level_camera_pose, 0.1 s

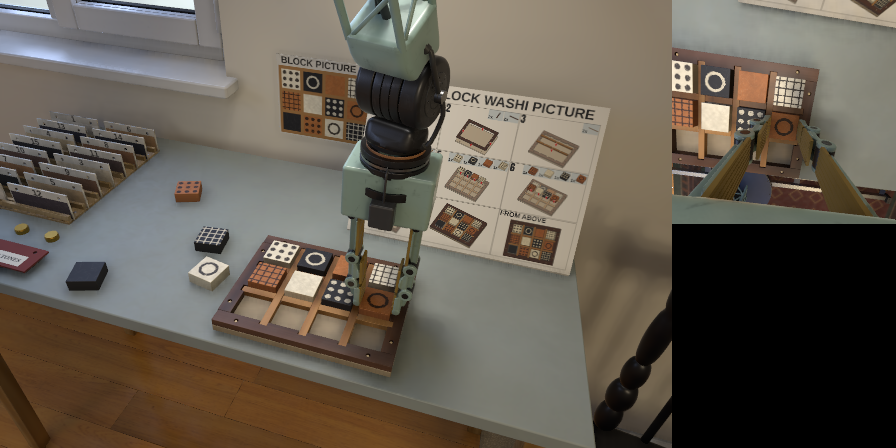R 83 561 563, 0 100 0, 96 0 -29, 49. Camera 614, 2 60 80, 100 -3 0
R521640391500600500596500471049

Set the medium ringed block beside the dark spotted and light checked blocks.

R521640391500600500596500471059
